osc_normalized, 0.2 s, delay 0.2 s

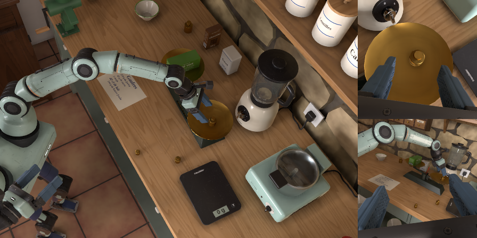R 257 -125 361, 34 94 -7, 87 -29 40, 94. L 659 335 176, 60 1 -80, 1 -100 0, 66. Camera 661 -454 1470, -6 49 -87, 97 25 7

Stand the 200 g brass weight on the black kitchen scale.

[0.000, 0.000, 0.000, 0.000, 0.000, 0.000, -1.00, 0.075, 0.001, -0.112, 0.000, 0.000, 0.000, -0.37]
